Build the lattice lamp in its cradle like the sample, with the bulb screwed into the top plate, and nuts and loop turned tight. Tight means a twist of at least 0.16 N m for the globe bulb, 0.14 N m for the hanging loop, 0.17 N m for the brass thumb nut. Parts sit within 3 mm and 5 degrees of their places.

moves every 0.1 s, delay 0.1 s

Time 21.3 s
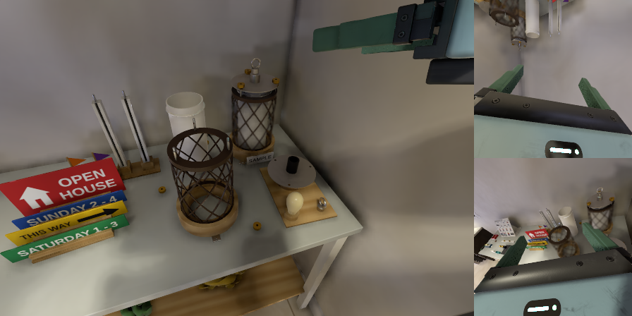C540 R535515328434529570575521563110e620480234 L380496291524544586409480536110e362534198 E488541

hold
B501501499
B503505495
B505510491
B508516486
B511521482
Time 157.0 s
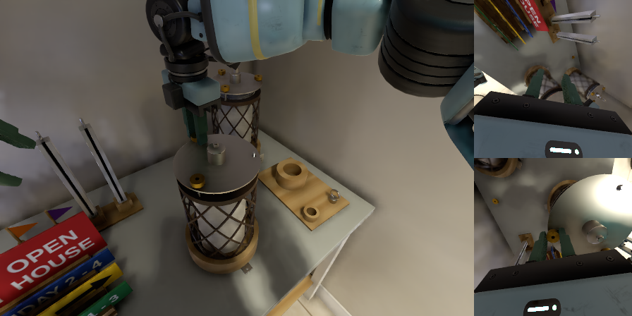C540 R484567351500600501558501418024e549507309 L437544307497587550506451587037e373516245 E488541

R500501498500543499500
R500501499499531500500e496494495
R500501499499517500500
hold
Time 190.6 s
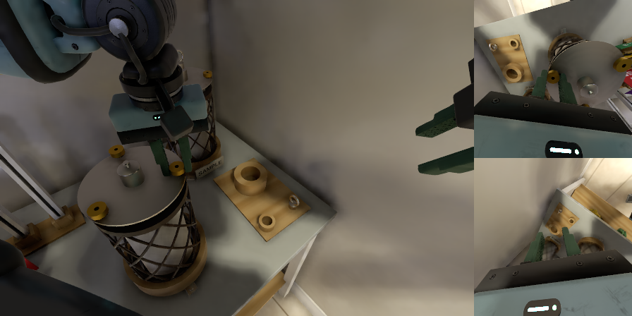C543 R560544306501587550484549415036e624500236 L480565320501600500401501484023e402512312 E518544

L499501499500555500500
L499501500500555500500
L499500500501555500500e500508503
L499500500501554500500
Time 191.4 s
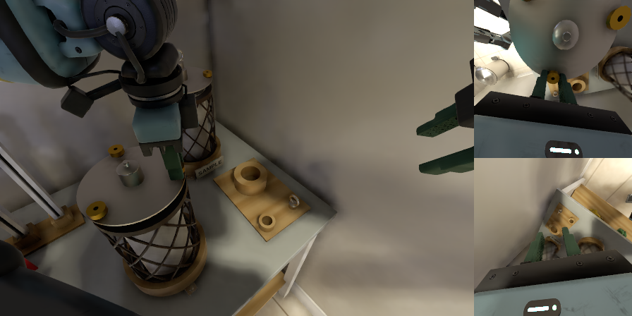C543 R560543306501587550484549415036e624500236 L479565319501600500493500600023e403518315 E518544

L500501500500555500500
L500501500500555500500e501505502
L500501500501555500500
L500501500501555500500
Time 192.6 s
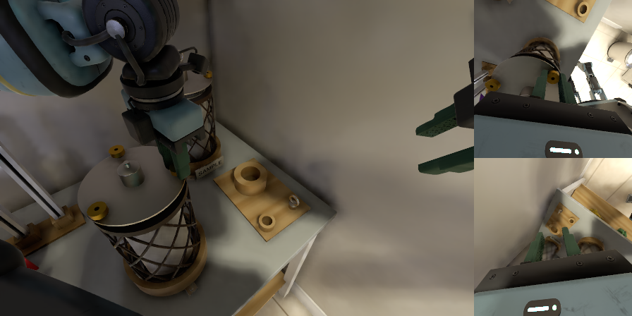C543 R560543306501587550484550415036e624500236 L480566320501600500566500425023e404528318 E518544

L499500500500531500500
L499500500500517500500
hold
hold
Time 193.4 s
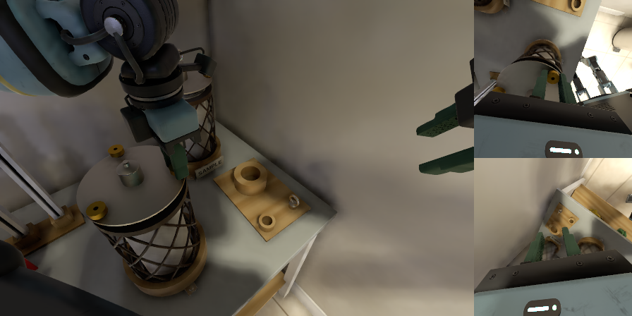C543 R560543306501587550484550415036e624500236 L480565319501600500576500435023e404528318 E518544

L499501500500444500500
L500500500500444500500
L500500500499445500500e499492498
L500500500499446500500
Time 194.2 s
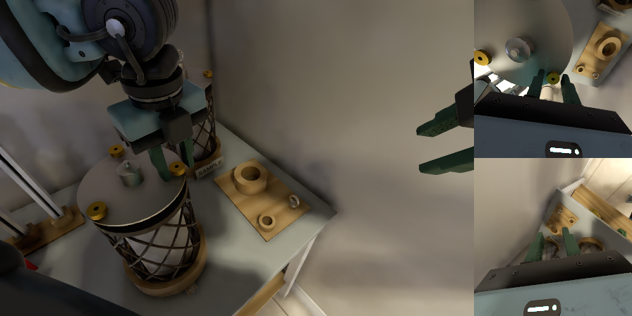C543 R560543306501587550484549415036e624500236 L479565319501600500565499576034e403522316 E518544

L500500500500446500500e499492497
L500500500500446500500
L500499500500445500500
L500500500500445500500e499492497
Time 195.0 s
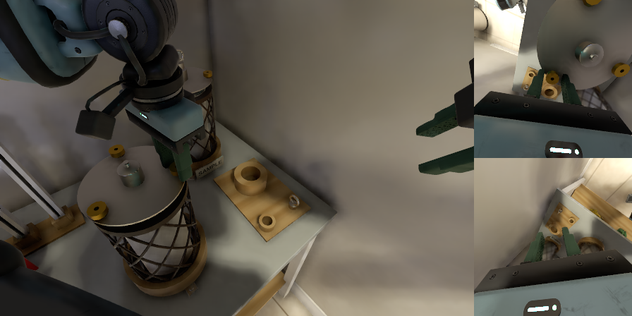C543 R560543306501587550484549415036e624500236 L479566319501600500412501548034e403515314 E518544

L500500500500446500500e500491496
L500500500500446500500
L500500500500445500500
L500500500500445500500e499491496
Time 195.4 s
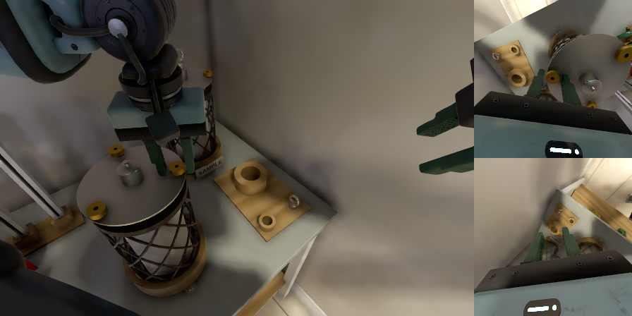C543 R560543306501587550484550415036e624500236 L479565319501600500402501478034e403512312 E518544

L500500500500446500500
L500500500499447500500e501489495
L500500500499456500500
L500499500500473500480
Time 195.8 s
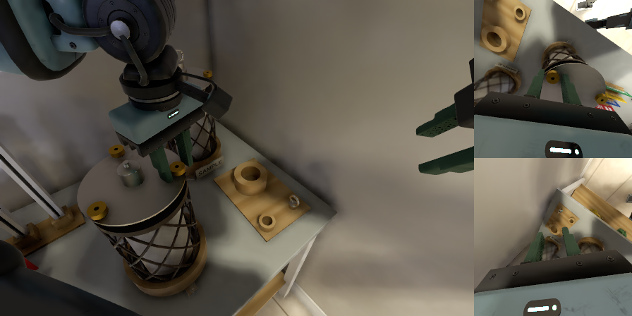C543 R560543306501587550484549415036e624500236 L480566319501600500448501415034e403508311 E518544

L500500500500507500500
L500500500500538500500
L500500500500552500500e499508504
L500500500500555500500
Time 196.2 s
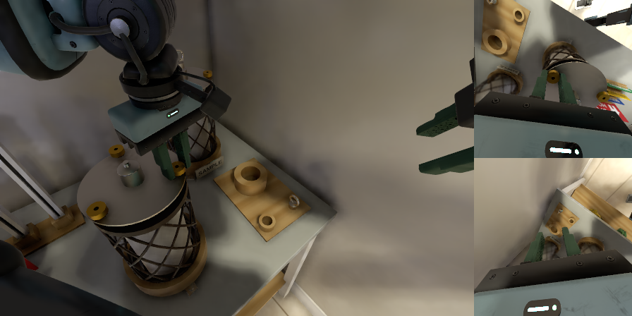C543 R560543306501587550484549415036e624500236 L480565319501600500430501429023e403509311 E518544

L500500499501555500500
L499500499501555500500e499509503
L499500499500555500500
L499501499500554500500e499508503
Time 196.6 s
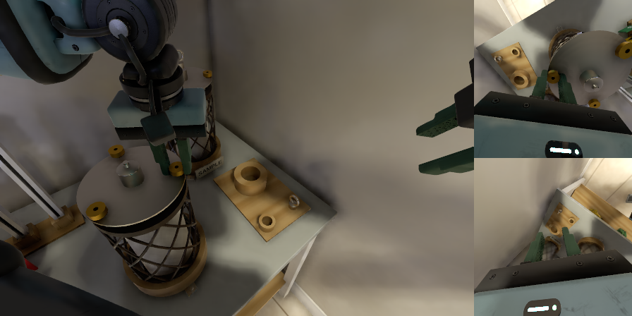C543 R560543306501587550484549415036e624500235 L480565319501600501400501505023e403512312 E518544

L499501499500555500500
L499501499500555500500
L499501500500555500500e499509503
L498501500500555500500
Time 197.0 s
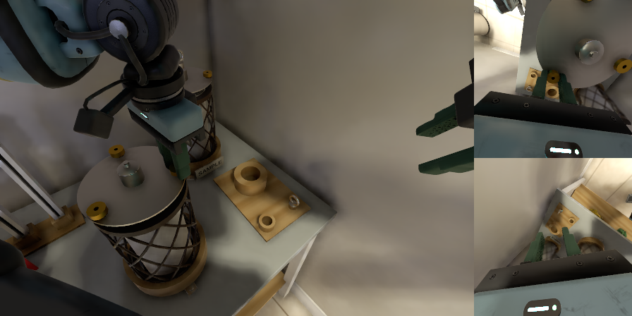C543 R560543306501587550484549415036e624500236 L480566319501600500436500577023e403517314 E518544

L498501500500555500500e499507502
L498501500500555500500
L498501500501555500500
L498501500501555500500e500507502
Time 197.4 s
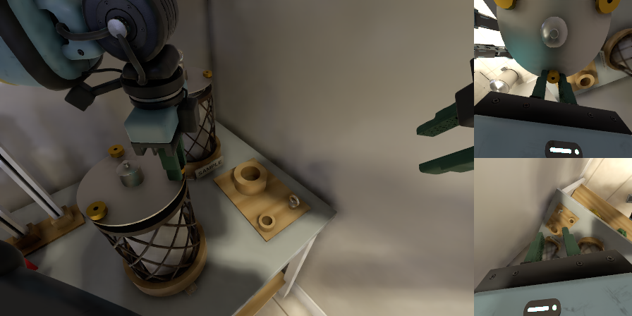C543 R560543306501587550484550415036e624500236 L480566319501600500524499597023e403521316 E518544

L498501500500555500500
L499501500500555500500
L499501500501554500500e502507502
L499501500501555500500
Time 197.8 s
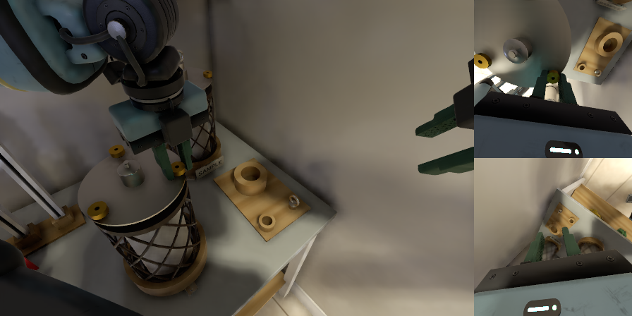C543 R560544306501587550484549415036e624500236 L480566319501600500582499557023e403524317 E518544

L499501500501555500500e500504501
L499501501501555500500
L499501501501555500500
L500501501500555500500
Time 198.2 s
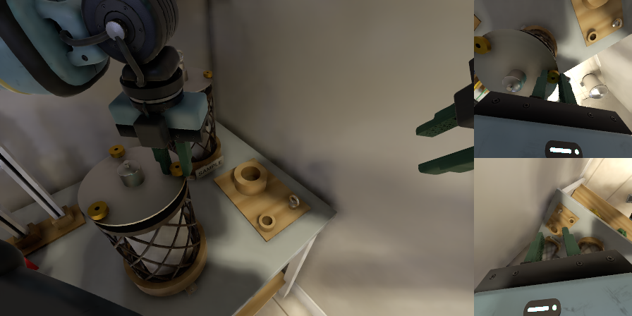C543 R560543306501587550484550415036e624500236 L480566319501600500595499467023e404527318 E518544

L500501500500555500500e501506502
L500501500501553500500
L500500500501543500500
L500500500500531500500
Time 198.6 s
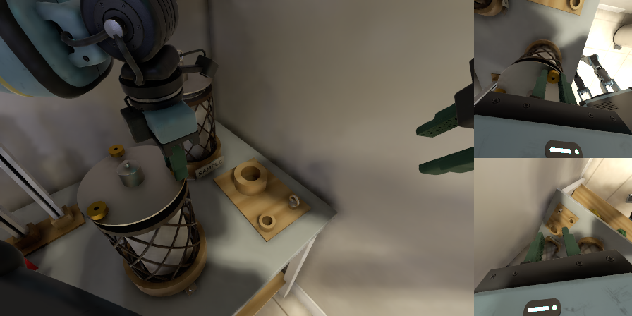C543 R560543306501587550484549415036e624500236 L479566319501600500552500414023e404529318 E518544

L500500500500517500500
hold
L500500500500501500500
hold
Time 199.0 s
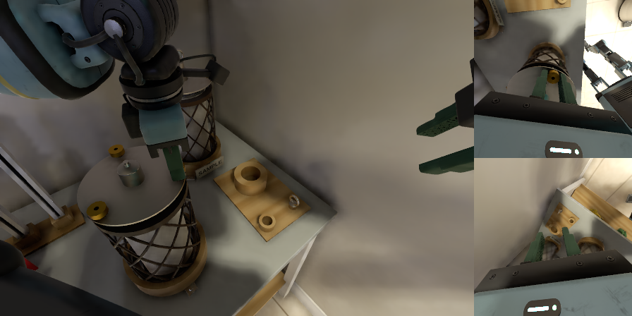C543 R560543306501587550484550415036e624500236 L479566319501600500532500405023e405531319 E518544

hold
L500500500500477500512e499493498
L500500500500454500500
L501500500500446500500
L500501500500445500500
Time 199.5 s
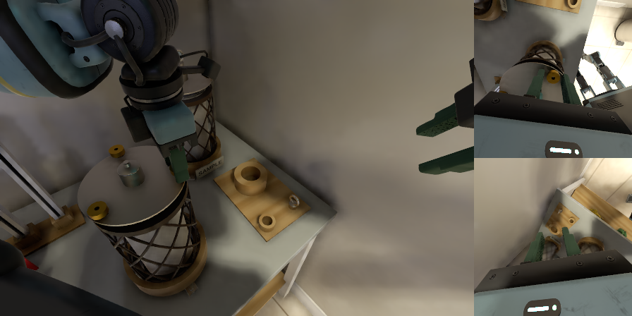C543 R560543306501587550484550415036e624500236 L479566319501600500562500421035e404529318 E518544

L500500500500445500500e498493498
L500500500500445500500
L500499500499445500500e497490497
L500499500499445500500
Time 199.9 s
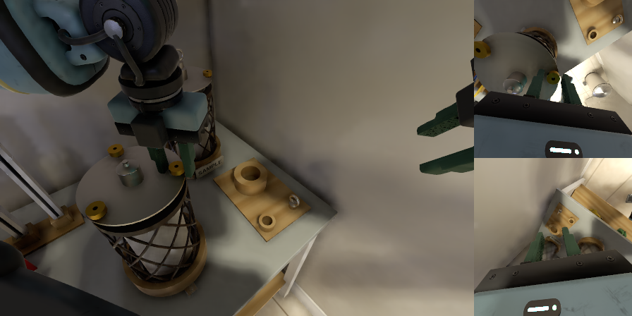C543 R560543306501587550484549415036e624500236 L479565319501600501600499493035e404526317 E518544

L500500500500445500500
L500501500500446500500
L500500500500446500500e499492497
L500500500500445500500
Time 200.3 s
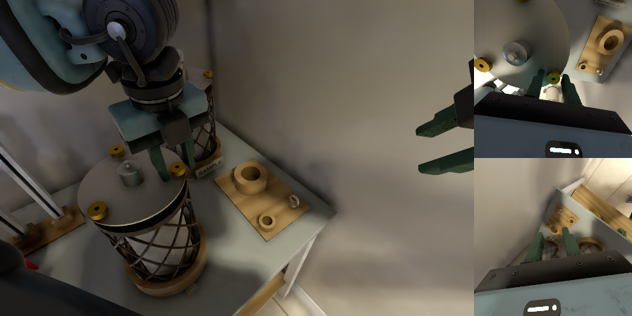C543 R560543306501587550484549415036e624500236 L479566319501600500573499569035e403523317 E518544

L500500500500445500500
L500500500500445500500e499492497
L500500500500446500500
L500500500500446500500e499492497
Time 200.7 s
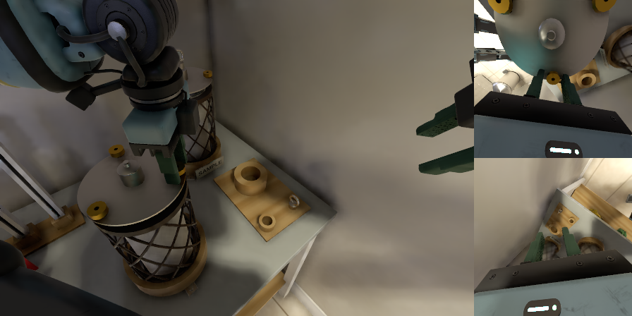C543 R560543306501587550484549415036e624500236 L479566319501600501497499600035e403520315 E518544

L500500500500445500500
L500500500500445500500e499490496
L500500500499445500500
L500500500500445500500
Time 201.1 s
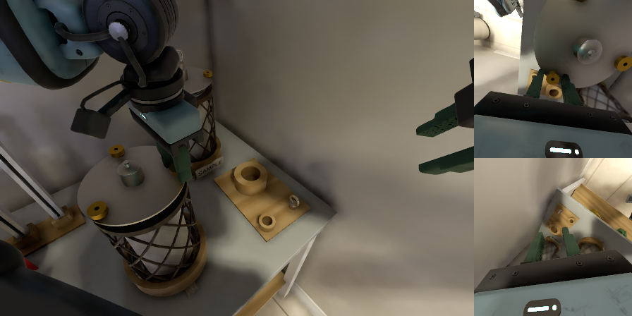C543 R560543306501587550484549415036e624500236 L479566319501600501425500566035e403516314 E518544

L500500500500445500500e499491496
L500500500500446500500
L500500500500445500500
L500500500499445500500e500491496
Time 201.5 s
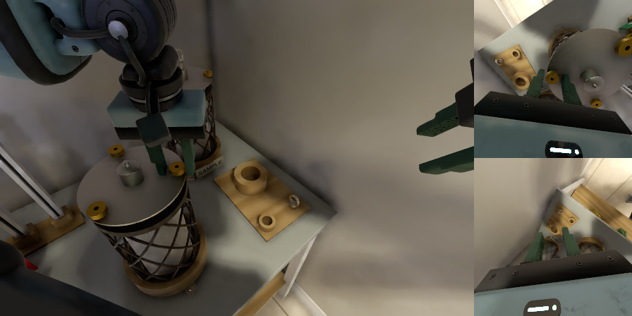C543 R560543306501587550484550415036e624500236 L480566319501600501402501478035e403512312 E518544

L500500500499446500500
L500500500500447500500
L500500500500456500500
L500500500500473500480e501493497
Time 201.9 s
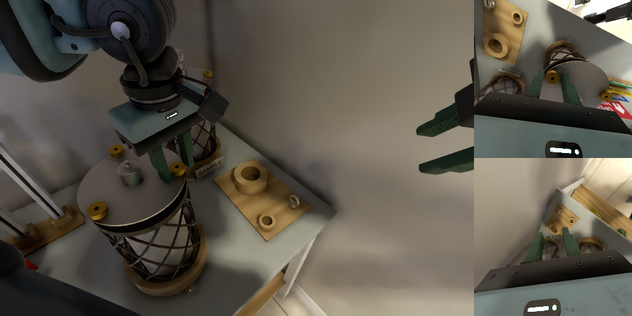C543 R560543306501587550484550415036e624500236 L480566319501600500441501419035e403509311 E518544

L500500500500507500500
L500500500500538500500
L500500500500552500500
L500500500500555500500e499507503
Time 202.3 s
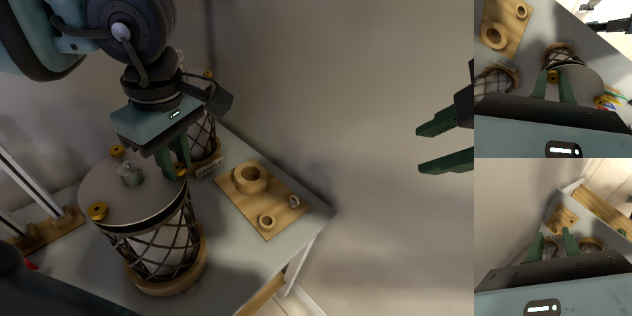C543 R560543306501587550484549415036e624500236 L480566320501600500438501422023e403509311 E518544

L500500499500555500500
L499500499500555500500
L499500499500555500500
L499500499501555500500e499508503
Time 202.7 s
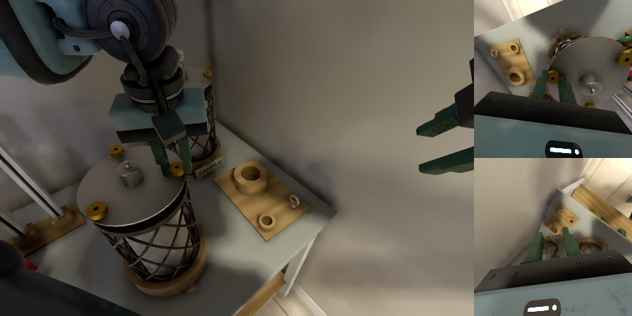C543 R560543306501587550484549415036e624500236 L480566319501600500400501493023e403513313 E518544

L499500500501555500500
L499500500500555500500e500508503
L499500500500555500500
L498500500500555500500e499507502
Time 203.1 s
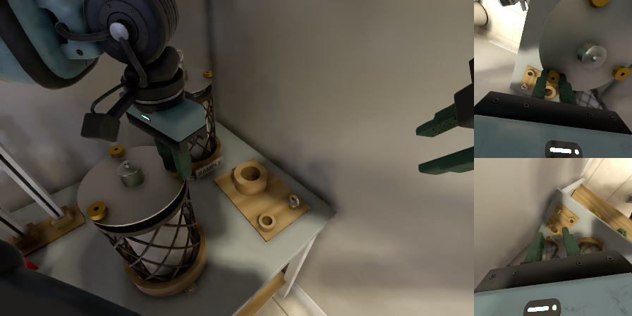C543 R560543306501587550484549415036e624500236 L480566319501600501428500569023e403517314 E518544

L498500500500555500500
L499500500500555500500
L499500500501555500500e501506502
L499500500501555500500
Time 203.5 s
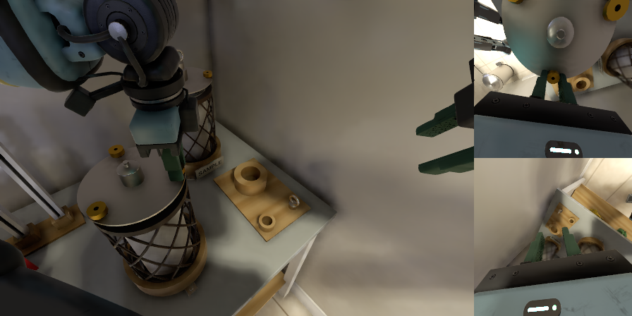C543 R560543306501587550484549415036e624500236 L480566319501600500514500599023e403521316 E518544

L498500500501555500500
L499500500501555500500e501506502
L499500500500555500500
L499500500500555500500
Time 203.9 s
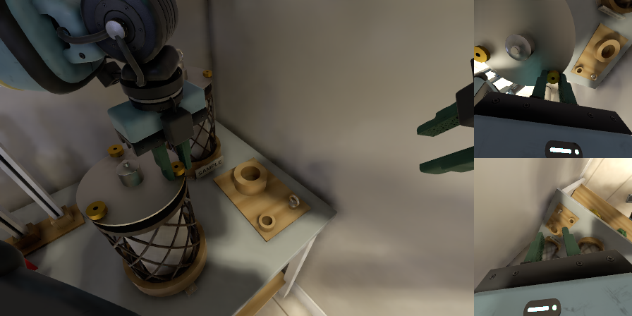C543 R560543306501587550484550415036e624500236 L480566319501600500582499557023e403524317 E518544

L499500500501555500500e501507502
L499500500501555500500
L499500500500554500500e500504501
L500500500500554500500
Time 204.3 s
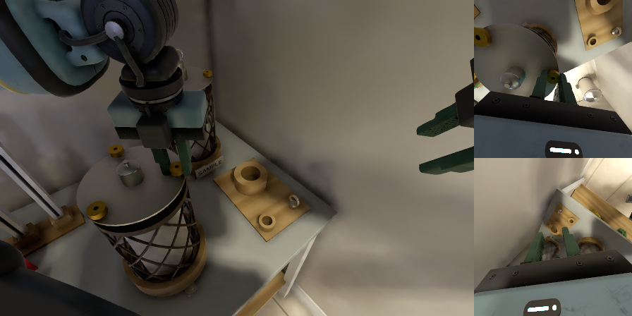C543 R560543306501587550484549415036e624500236 L479566319501600501599499487023e404526318 E518544

L500500500500555500500
L500500500500554500500
L500500500501544500500e500504501
L500500500501531500500
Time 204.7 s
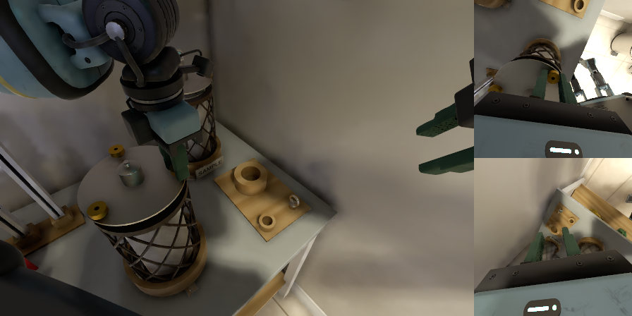C543 R560543306501587550484549415036e624500236 L479566319501600500551500414023e404530319 E518544

L500500500500517500500
hold
hold
L500500499500478500511
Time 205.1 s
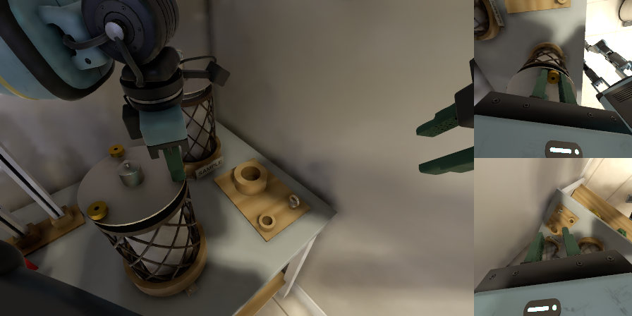C543 R560543306501587550484550415036e624500236 L479566319501600500532500405023e405530319 E518544

L500500499500457500500e497494498
L500500500500450500500
L500500500499449500500
L500500500499449500500e499493498
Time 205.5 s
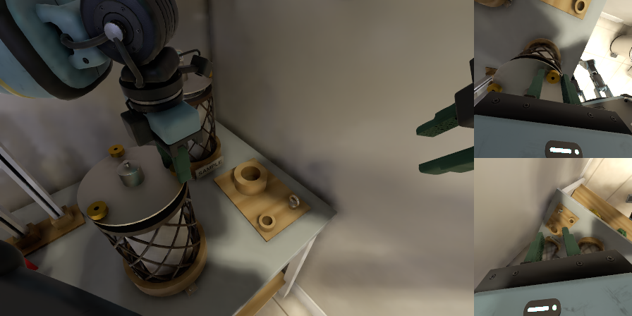C543 R560543306501587550484550415036e624500236 L479566319501600501574500433034e404529318 E518544

L500500501500449500500
L500499500500449500500
L500500500500449500500e499492498
L500500500500449500500
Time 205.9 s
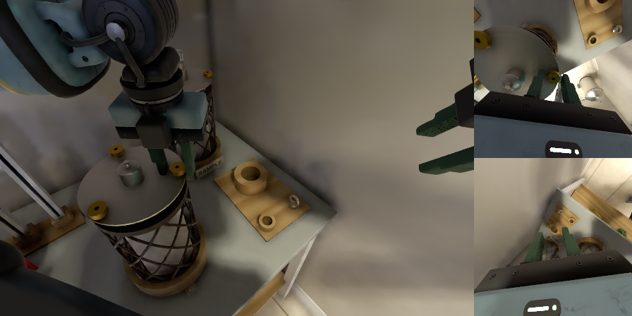C543 R560543306501587550484550415036e624500236 L479566319501600500600499504034e404526318 E518544

L500500500500449500500
L500500500499449500500e499492497
L500500500500450500500
L500500500500450500500
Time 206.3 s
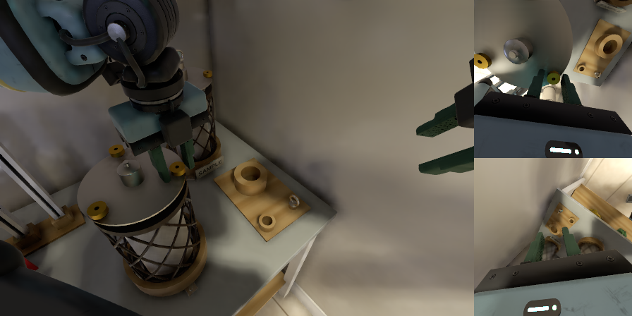C543 R560543306501587550484549415036e624500236 L479566319501600500568499573034e403523316 E518544

L500500500500449500500
L500500500500449500500e499492497
L500499500500449500500
L500499500500449500500
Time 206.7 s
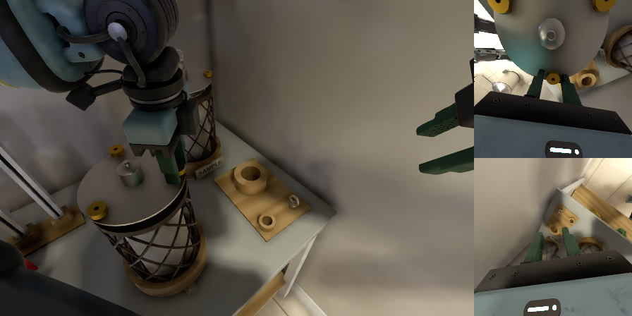C543 R560543306501587550484549415036e624500236 L479566319501600501498499600034e403520315 E518544

L500500500500449500500e499492497
L500500500500449500500
L500500500500450500500
L500501500499450500500e499493497
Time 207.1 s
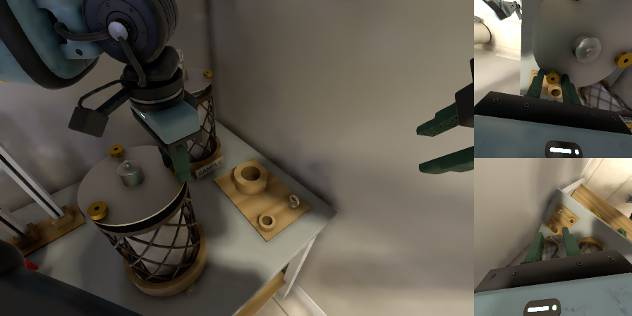C543 R560543306501586550484550415036e624500236 L480566319501600501428500570034e403517314 E518544

L500500500500449500500
L500499500500449500500
L500499500500451500500e500491496
L500500500500459500500
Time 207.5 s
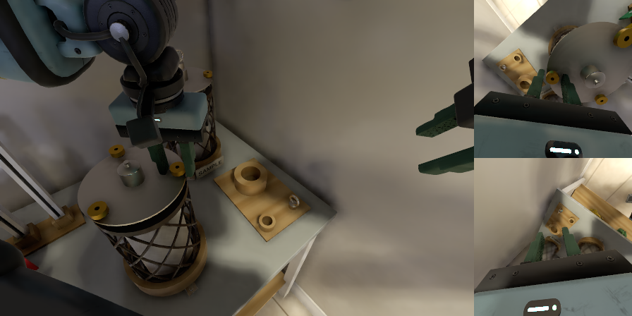C543 R560543306501587550484550415036e624500236 L480566319501600500400501501034e403514313 E518544

L500500500500473500480
L500500500500506500500
L500500500500538500500e500505502
L499500500500553500500
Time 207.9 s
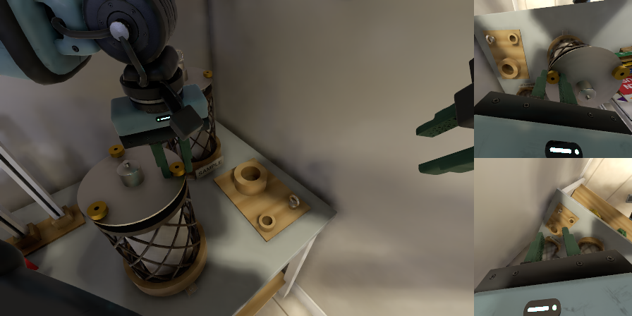C543 R560543306501587550484550415036e624500236 L480566319501600501405501469023e403512313 E518544

L499500500500556500500
L499500500500555500500e500507503
L499500500500555500500
L499500500500554500500
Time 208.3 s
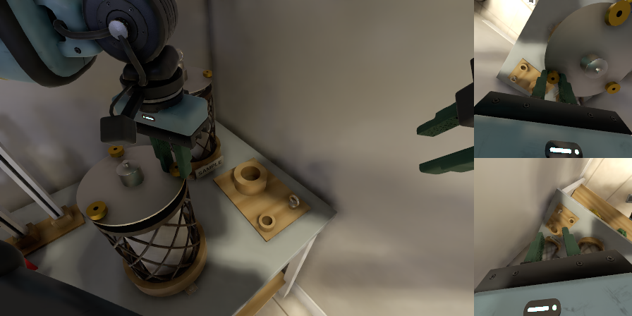C543 R560543306501587550484550415036e624500236 L480566319501600500412501548023e403515314 E518544

L499500500501554500500e500506502
L499500500501555500500
L500500500500555500500
L500500500500555500500
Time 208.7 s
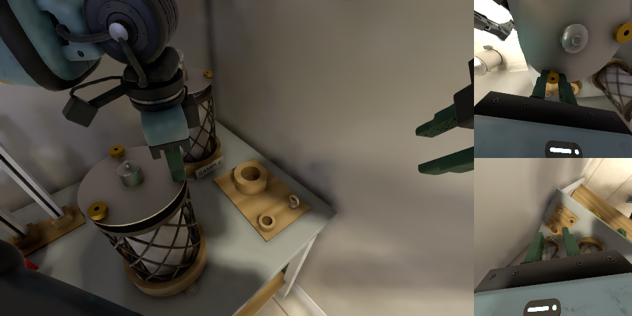C543 R560543306501587550484549415036e624500236 L480566320501600501476500597023e403519315 E518544

L500500500500555500500e500506502
L500500500500555500500
L500500499500555500500
L500500499500555499500e500507502
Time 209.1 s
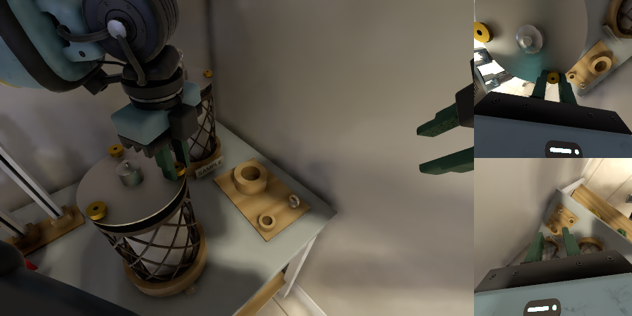C543 R560543306501587550484549415036e624500236 L479566319501600500555499583023e403522316 E518544

L500500500500555499500
L500500500501554500500
L500500500501552500500e499504501
L500500499500544500500
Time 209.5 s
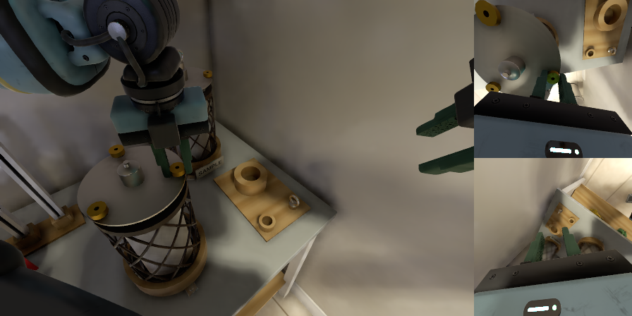C543 R560543306501587550484550415036e624500236 L480566320501600501599499516023e404526318 E518544

L499500499500532500500
L499500500500517500500
L499500500500506500500
hold
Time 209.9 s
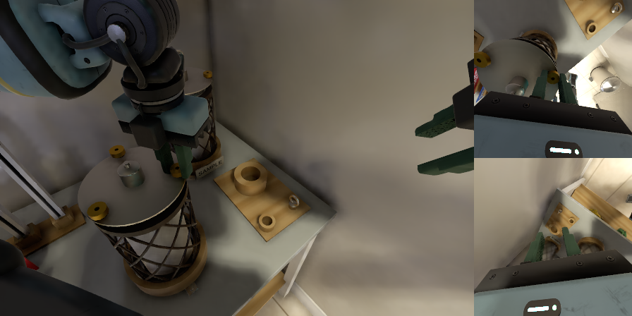C543 R560544306501587550484549415036e624500236 L480567320501600501595499468023e404527318 E518544

hold
L499500500500523500500
L500500500500547500500
L500500500500555500500e502505502
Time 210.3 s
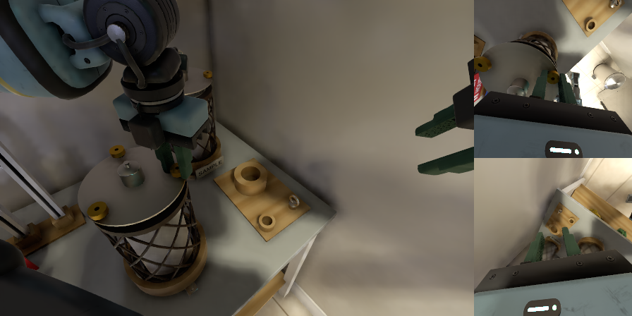C543 R560544306501587550484550415036e624500236 L480567320501600500589499455023e404528318 E518544

L500500500500553500500
L499500500501540500500
L499500501501525500500
L500500501500512500500
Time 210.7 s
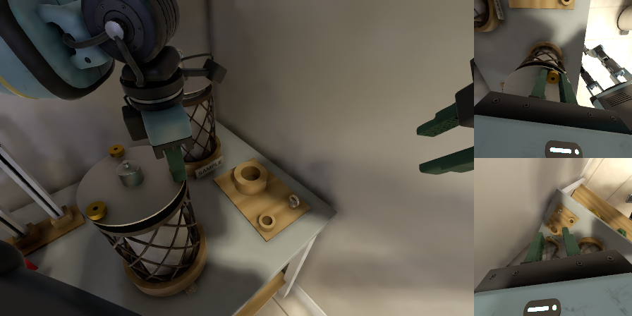C543 R560543306501587550484550415036e624500236 L479566319501600500537500407025e404530319 E518544

L500500501
L500500501500501500500
hold
L500500501500500500512
